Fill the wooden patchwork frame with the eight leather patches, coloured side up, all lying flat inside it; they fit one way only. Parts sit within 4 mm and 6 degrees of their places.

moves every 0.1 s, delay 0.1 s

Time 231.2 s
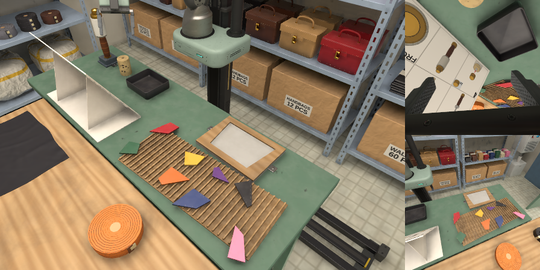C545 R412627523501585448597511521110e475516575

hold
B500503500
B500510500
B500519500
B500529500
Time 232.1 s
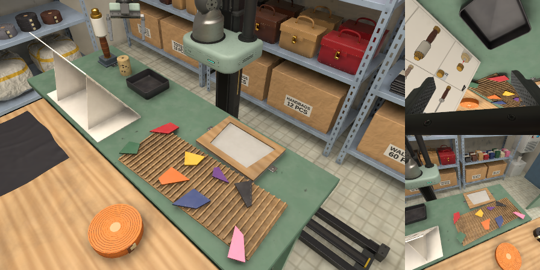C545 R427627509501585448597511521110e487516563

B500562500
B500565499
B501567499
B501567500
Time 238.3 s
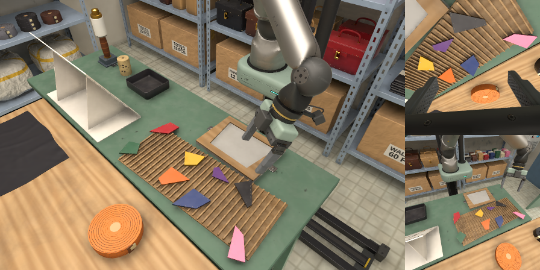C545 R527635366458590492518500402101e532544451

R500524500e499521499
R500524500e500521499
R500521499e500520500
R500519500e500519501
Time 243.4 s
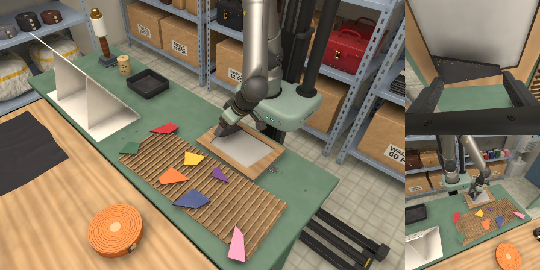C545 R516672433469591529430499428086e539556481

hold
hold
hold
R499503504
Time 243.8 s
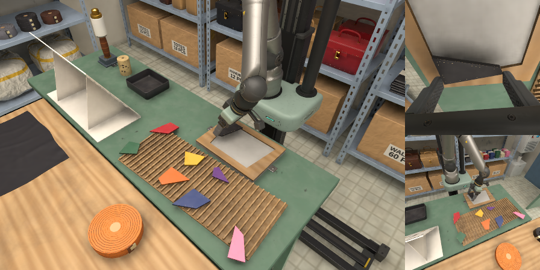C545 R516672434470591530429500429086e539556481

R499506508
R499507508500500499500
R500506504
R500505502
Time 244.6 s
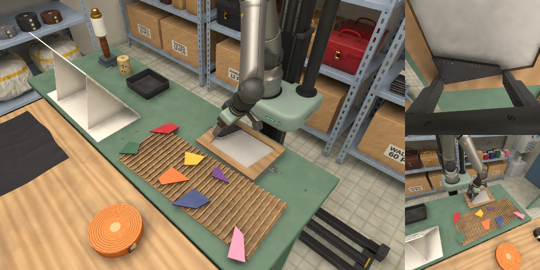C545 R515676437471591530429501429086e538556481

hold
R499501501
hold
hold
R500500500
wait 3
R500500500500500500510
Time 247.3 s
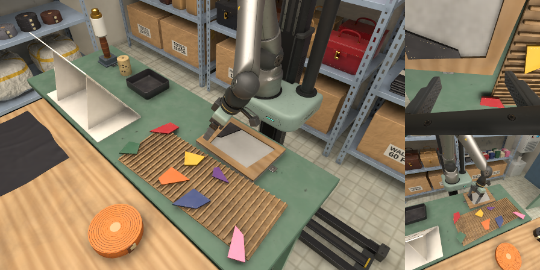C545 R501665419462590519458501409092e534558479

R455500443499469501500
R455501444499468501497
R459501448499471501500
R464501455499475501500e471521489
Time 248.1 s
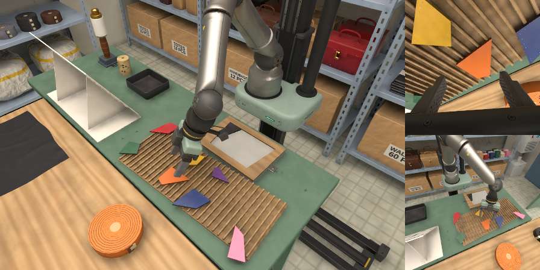C545 R475665386457590492519500402077e516571469

R500500499
hold
hold
hold
R497508500
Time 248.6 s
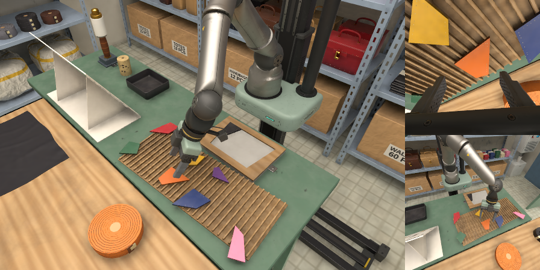C545 R475665386457590492519500402077e516571469

R493515499
R492520498
R492520498
R495516499
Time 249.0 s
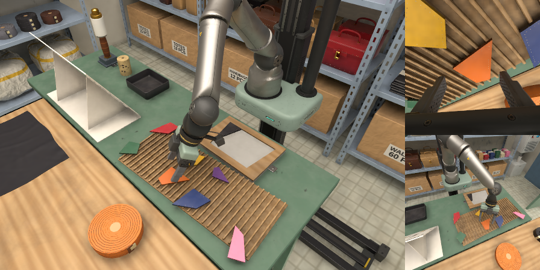C545 R472672385457590492519500402077e513575466

R498510500
hold
hold
hold
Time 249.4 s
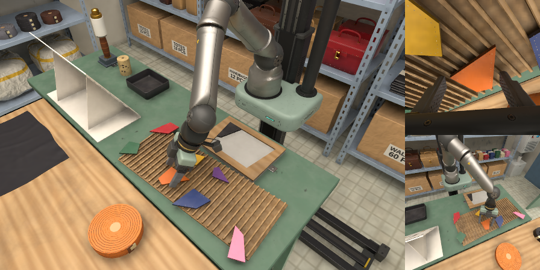C545 R471676385457590492519500402077e512576465

R500500500500499500481
hold
hold
hold
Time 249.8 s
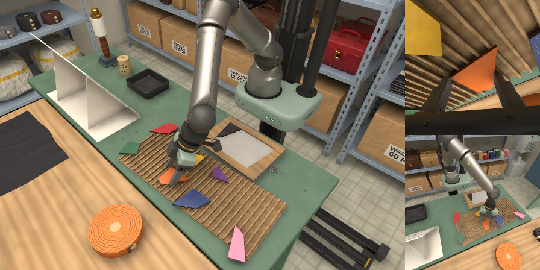C545 R471676385457590491520500402061e512576465

R500500500500500500496
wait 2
R500496500
R500491501500501500500
R503487503500505500500
R508486505500511500500
R516489510500523500500
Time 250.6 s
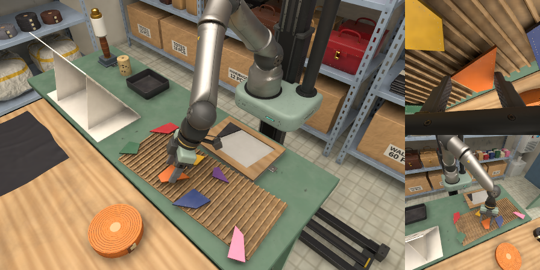C545 R472671386457590493514500401061e514574466

R524494516501535500500
R529498519501542500500
R531500520500545500500e510503485
R532500521501546500500e507504488
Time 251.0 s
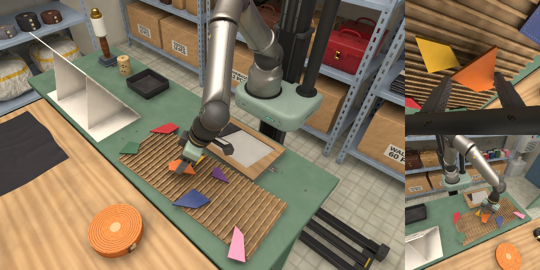C545 R481669392458590513469500405061e520573462

R533500522501546499500e506504490
R533501522500547499500e505502494
R532500522500547500500e503500498
R532500521501547499500
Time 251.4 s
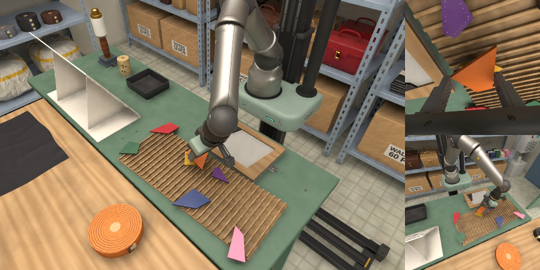C545 R496669401477590537415499448061e523574458

R533500521501547499500
R532500521500546499500
R532500521500546499500
R532502522500547499500
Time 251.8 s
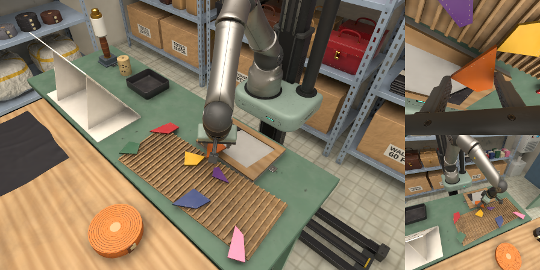C545 R510669410506590543401500515061e525571461

R532503521500546500500
R529503520500542500500
R525504517500537499500
R516503511500525499500
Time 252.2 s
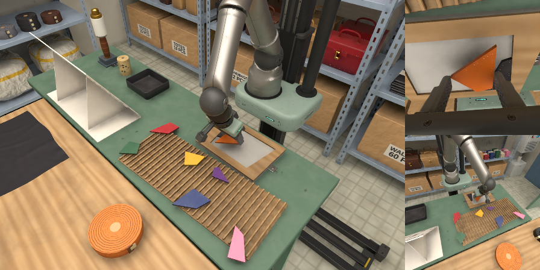C545 R524670420532590529433499574061e529563470

R508502505500512500500
R503502502500504500500
R501501501500502500500
hold
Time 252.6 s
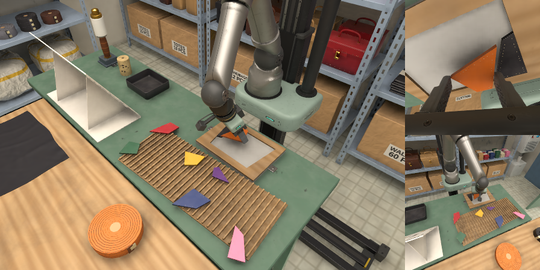C545 R528671423539590520454500589061e532560475

hold
R500502503
R501505506
R501507506
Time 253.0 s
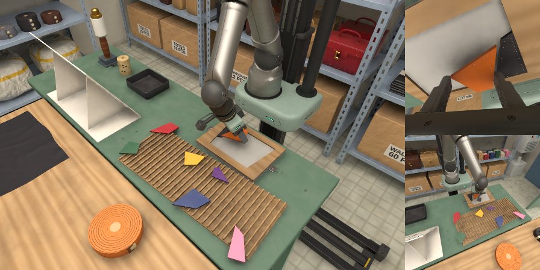C545 R528672424539590520454500589061e532560475

R501507504500501500500
R500506502
R500505501
R500503501
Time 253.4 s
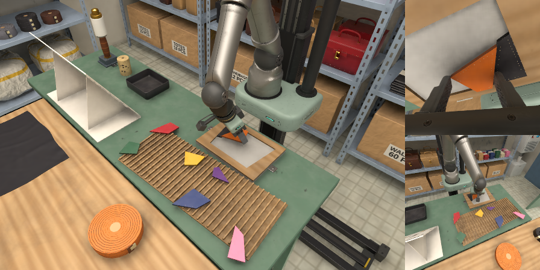C545 R529675425539590520455500589061e531561475

hold
R500501501
R500501502
hold
R500500501
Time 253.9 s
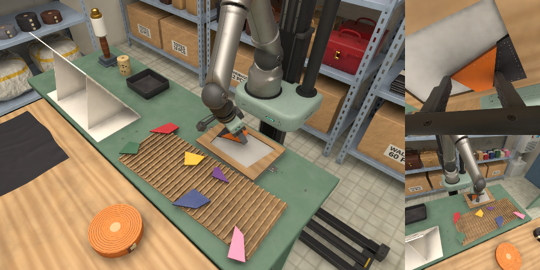C545 R529675426539590520455500589061e531561475

hold
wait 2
R500500500500500500510
R500500500500500500505
hold
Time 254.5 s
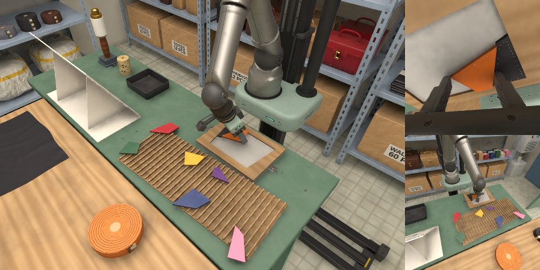C545 R529675426539590520455500589063e531561475

hold
hold
hold
R500494500
R499486500
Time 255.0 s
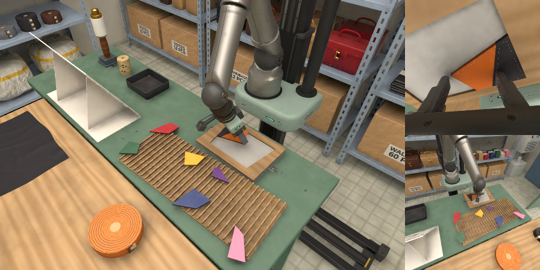C545 R529674426539590520455500589066e532560475

R493480499499498502500
R483479497498496504500
R465484495495493508500
R448491493492490512500
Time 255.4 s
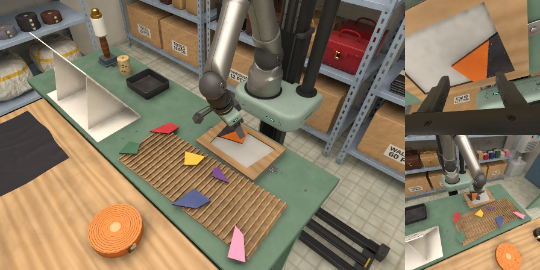C545 R523667425534592519451500587066e534558478

R437496491490487515500
R433499490489486516503
R431501489488486516500
R430501490487486515500
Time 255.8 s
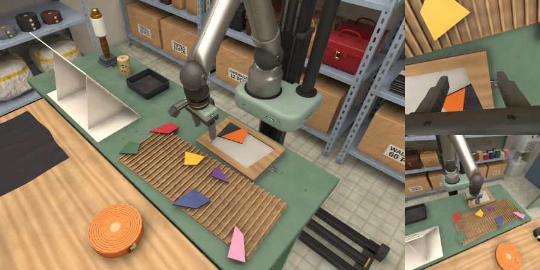C545 R491665420507600506433500574069e531559480

R430501490486486514500
R430500490485486514500
R430500489483486513500e470510513
R431500490483486512503
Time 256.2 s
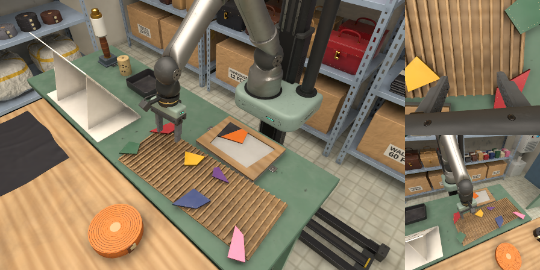C545 R461665416488598483418500558069e520562484

R436501491484487510500
R446500491486489508500
R464500495490493506500
R482500497494496503500
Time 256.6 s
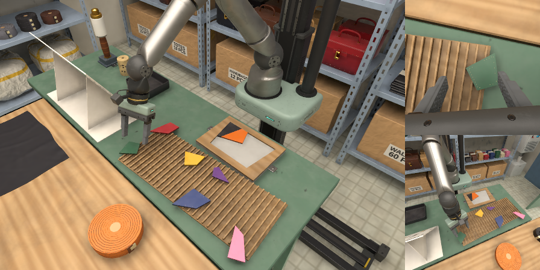C545 R439665413482591463411500545072e508568489

R493500498
hold
R500500499
hold
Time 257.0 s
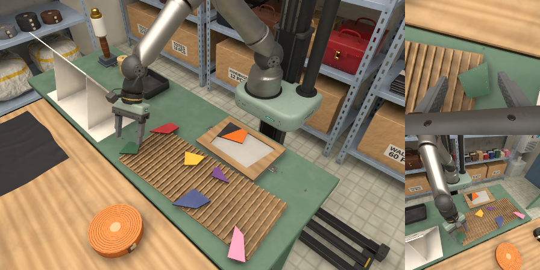C545 R436665412482590460409500542072e504571491

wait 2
R499508497
R497516493
R497521492500499500500
R497520493
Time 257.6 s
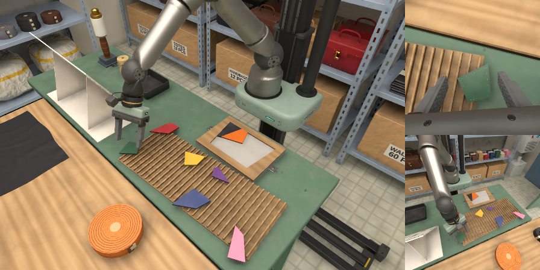C545 R435669411482590460409501542072e503573490

R498515495
R499509497
hold
R500501500
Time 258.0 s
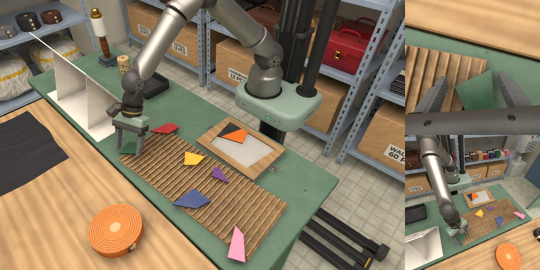C545 R434676408482590460409500542072e499576487

hold
hold
R500500500500500500480
hold
hold
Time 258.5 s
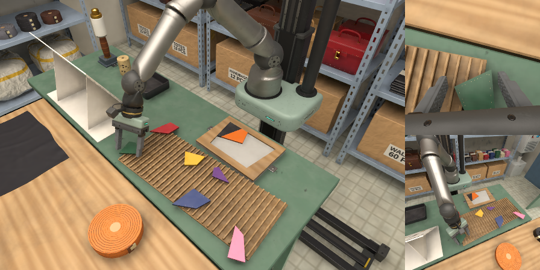C545 R434676408482590459409500542057e499576487

hold
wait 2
R500496500
R501491500
R507487501500497501500
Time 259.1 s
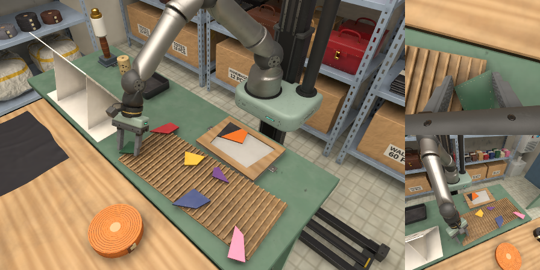C545 R434674408482590459409500542056e500576487

R515486501500493501500
R532489502500487500500
R548494502500481499500
R558497503500477499500
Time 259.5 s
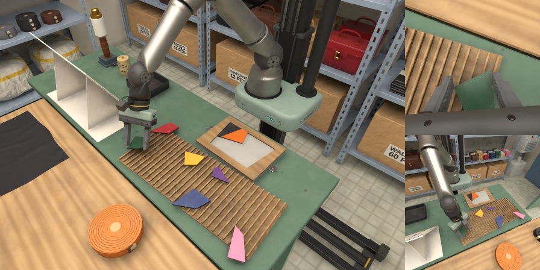C545 R448669409489589457403500524056e504570494

R563500503500474499500
R564500503500473500500
R564500503500473500500
R565500503500473499500
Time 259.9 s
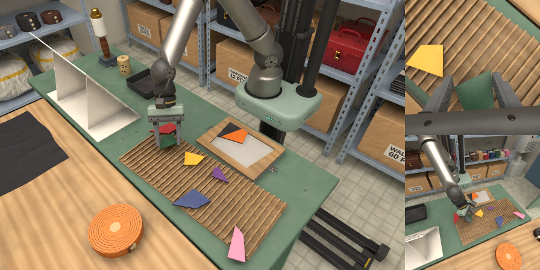C545 R476669411506590456401499484056e509566501

R565500503500474499500
R565501504500474499500
R564502504500474499500
R558504503500476500500
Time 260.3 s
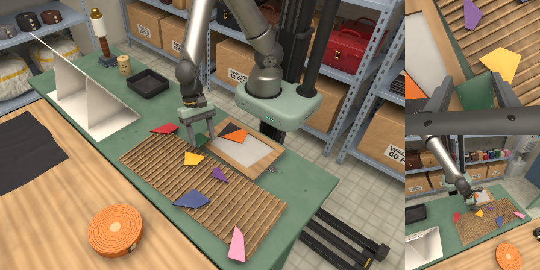C545 R504670412523589462415500447056e512563504

R550505502500479500500
R533504501500486499500
R516502501500493499500
R507501501
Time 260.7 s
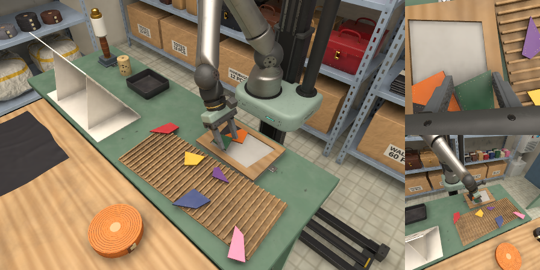C545 R520671413531589468429500430056e512564503

R503501500500499500500
hold
hold
hold
R496502502
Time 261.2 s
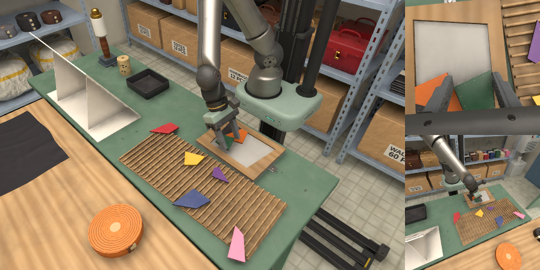C545 R520671413532589469430500429056e511564503

R493505504500500501500
R493507504
R496508503
R498507501
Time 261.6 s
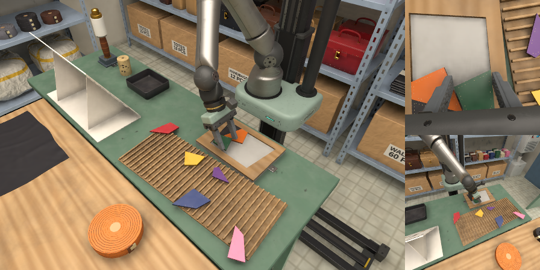C545 R518673415531590468430499429056e510565503

R499504500
R498502501501501501500
R497501502
R497500503500500500500
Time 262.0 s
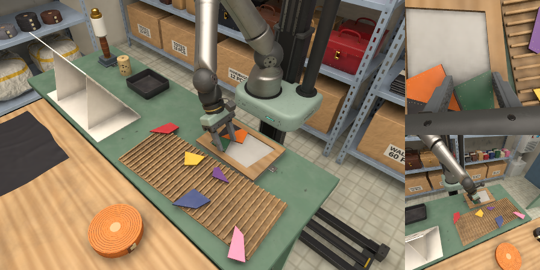C545 R517675415530590469429499429056e510565502

R496500503
R497500502
hold
hold
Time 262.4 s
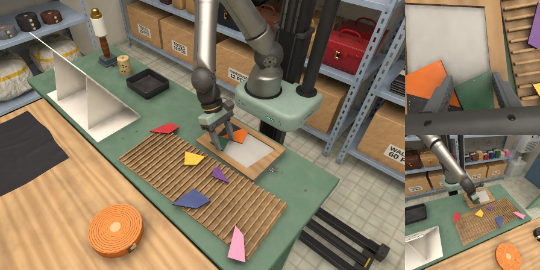C545 R516676416531590469429500429056e509565503

hold
R499500499500500500510
R499500499500500500505
hold
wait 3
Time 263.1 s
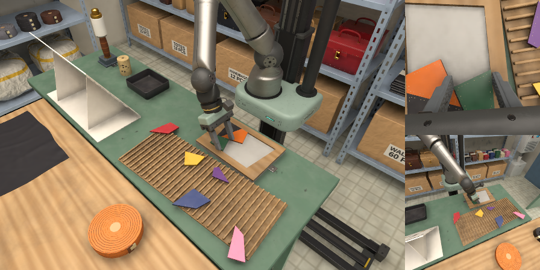C545 R516675416531590469429500429061e509565503

hold
hold
R501493501
R500486500500501500500
R497481499500505500500
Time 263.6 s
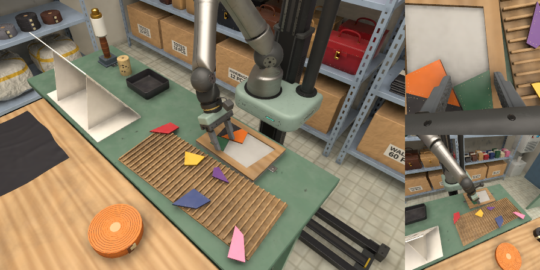C545 R516673416531590469429500429061e511564504

R492479497500511500505
R486483494500523500500
R478491491501535500505
R474497489501541500500
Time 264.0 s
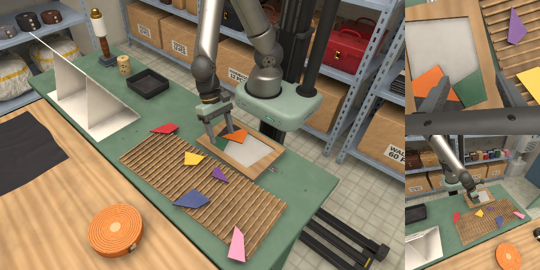C545 R511666414521590462413500451071e522558505

R472499489501544500506
R474500490501541500500
R477500490500537501500
R478500491501535501504
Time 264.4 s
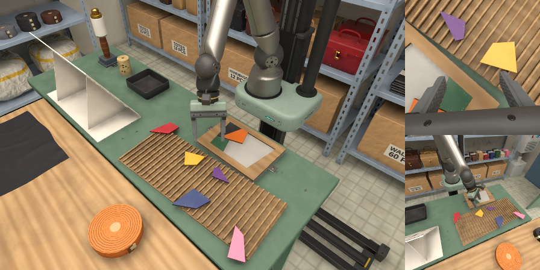C545 R499665409495591458401500512077e534554495

R479500492501533500500
R480500492500530500500
R487500495500521500500
R494500498501511500500
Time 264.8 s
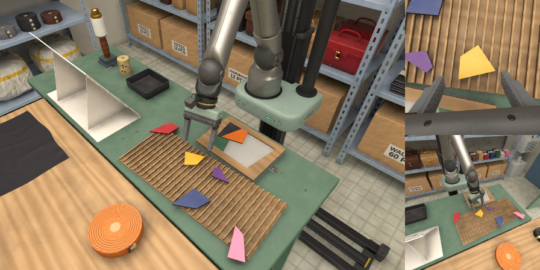C545 R490665406477591465417500556081e540554486

R496500500501505500500
hold
hold
hold
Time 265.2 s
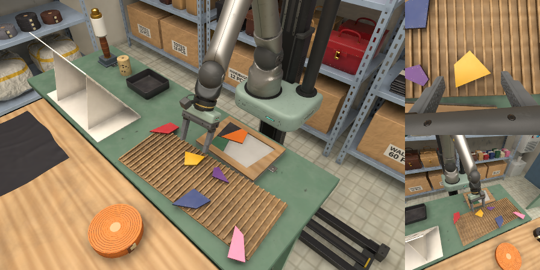C545 R489665405475591468421500562081e540554484

R500502499
R498508497
R496515495
R495519494
R496520494
